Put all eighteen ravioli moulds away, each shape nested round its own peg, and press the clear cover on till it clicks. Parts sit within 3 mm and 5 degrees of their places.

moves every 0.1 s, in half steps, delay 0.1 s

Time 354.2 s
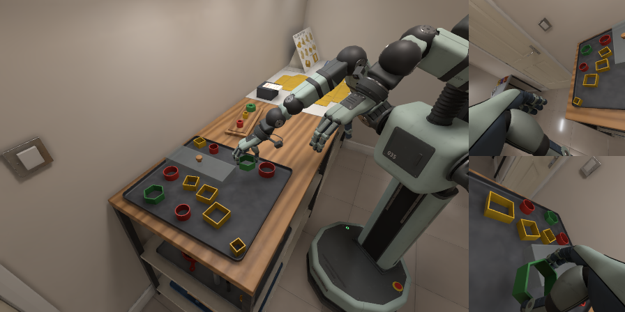C539 R511645428500600500400500494056t513504605i520572605m505572605r492536547e593558446 L556578365500600501594500534081t513510603i518411604m503411605r489410602e642548359

R512498608500522500500
R512498608500522500500
R511498610501522498500
R511498610503522500500
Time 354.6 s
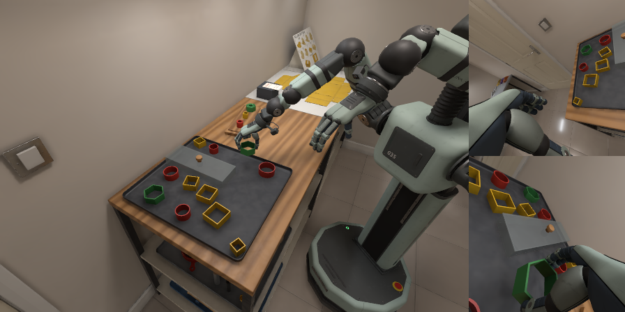C539 R513645454500600500401500512056t513504605i520572605m505572605r492536546e595555459 L556578365500600501594500534081t513510603i518411604m503411605r489410602e642548359

R514498609502522501500
R514498609500522500500
R512498608500522500500
R512498608500520500500
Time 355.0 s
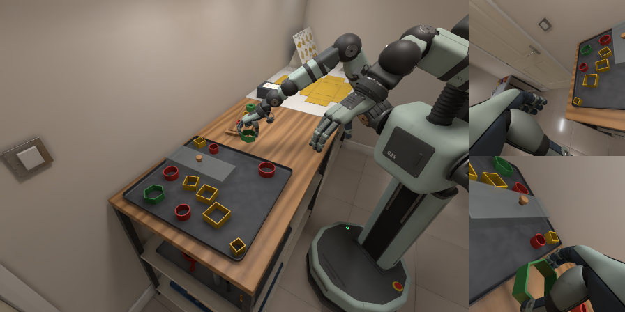C539 R515646477500600500404500527056t513504605i520572605m505572605r492536546e596554469 L556578365500600501594500534081t513510603i518411604m503411605r489410602e642548359

R512496608502520501500
R512498608502522501500
R512498608500522500500
R512496608500522500500
